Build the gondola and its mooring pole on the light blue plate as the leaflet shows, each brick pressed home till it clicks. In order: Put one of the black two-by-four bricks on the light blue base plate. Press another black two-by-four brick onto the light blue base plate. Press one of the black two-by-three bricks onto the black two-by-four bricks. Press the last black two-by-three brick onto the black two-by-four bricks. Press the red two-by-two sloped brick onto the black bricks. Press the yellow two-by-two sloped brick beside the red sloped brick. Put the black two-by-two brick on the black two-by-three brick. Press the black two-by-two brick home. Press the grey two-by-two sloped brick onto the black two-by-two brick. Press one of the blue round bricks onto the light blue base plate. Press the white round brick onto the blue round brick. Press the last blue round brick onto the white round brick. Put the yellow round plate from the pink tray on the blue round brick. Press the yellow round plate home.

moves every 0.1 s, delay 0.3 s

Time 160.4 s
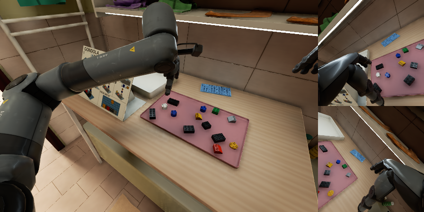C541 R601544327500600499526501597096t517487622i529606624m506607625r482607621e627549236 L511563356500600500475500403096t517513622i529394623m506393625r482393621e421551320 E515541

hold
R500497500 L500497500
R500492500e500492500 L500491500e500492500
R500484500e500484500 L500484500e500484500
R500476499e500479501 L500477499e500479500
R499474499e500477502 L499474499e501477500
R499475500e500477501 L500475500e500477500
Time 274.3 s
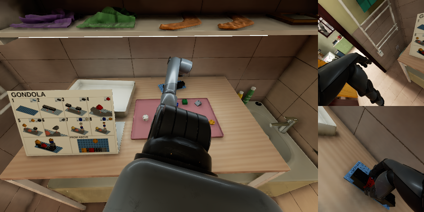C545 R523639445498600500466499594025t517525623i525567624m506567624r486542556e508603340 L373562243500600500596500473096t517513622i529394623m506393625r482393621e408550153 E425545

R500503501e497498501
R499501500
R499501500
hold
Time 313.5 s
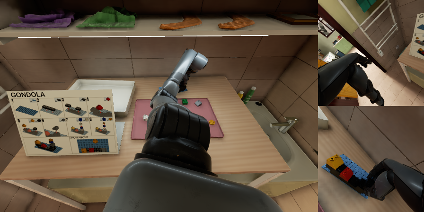C545 R543631442500600500467500594026t516525623i525567625m506567625r487542557e505592348 L373562243500600500596500473096t517513622i529394623m506393625r482393621e408550152 E425545

hold
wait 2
R501500500498501502500
R502501500497501504500
R502501499497501503500
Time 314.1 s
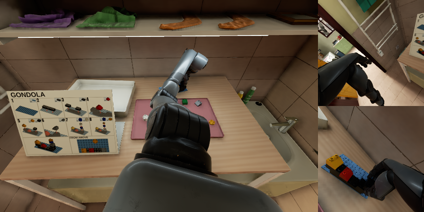C545 R543631442500600500467500595026t516525623i525567625m506567625r487542557e505592348 L373562243500600500596500473096t517513622i529394623m506393625r482393621e408550152 E425545

R501501500498501502500
R500500500
hold
hold
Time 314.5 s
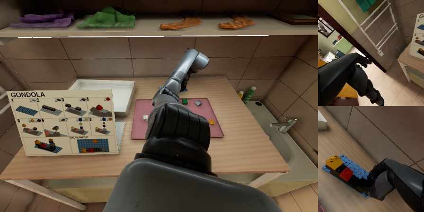C545 R543632441496600497469502595026t516525623i525567625m506567625r487542557e507590349 L373562243500600500596500473096t517513622i529394623m506393625r482393621e408550152 E425545

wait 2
R500501500
hold
R501501500
R501501501
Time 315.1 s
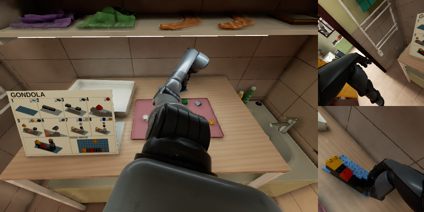C545 R543632441495600496469502595026t516525623i525567625m506567625r487542557e507590349 L373562243500600500596500473096t517513622i529394623m506393625r482393621e408550152 E425545

R500501501t505529490r500501499
R500502501
hold
R500504500
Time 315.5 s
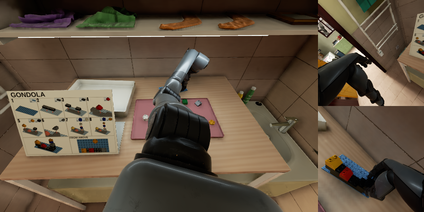C545 R543632442495600496469502595026t517525623i525567625m506567625r486542557e508590349 L373562243500600500596500473096t517513622i529394623m506393625r482393621e408550152 E425545

R500506500
R500509500
R500511500
R500512500
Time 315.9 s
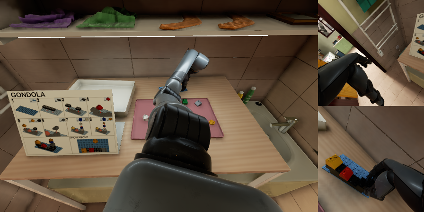C545 R544633442496600497469502595025t517525623i525567625m506567624r486543556e508590349 L373562243500600500596500473096t517513622i529394623m506393625r482393621e408550153 E425545

hold
R500510500499500501500
R500507501
R500504500
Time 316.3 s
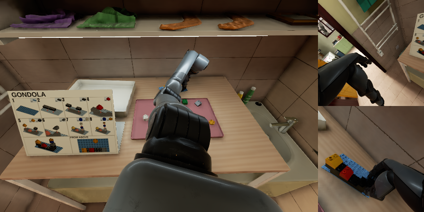C545 R544634443496600497469501595025t517525623i525567625m506567624r486543556e509591350 L373562243500600500596500473096t517513622i529394623m506393625r482393621e408550153 E425545

R500503500
R500502500
R500501500
hold
